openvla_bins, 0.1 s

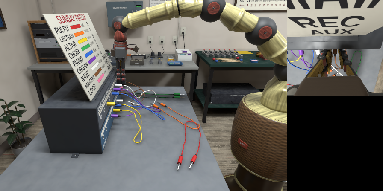R -120 -88 997, -3 90 43, 1 -43 90, 19. Base. Camera 494, -1 -91 -42

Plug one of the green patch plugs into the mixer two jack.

130 121 125 128 128 128 53 128 128 128
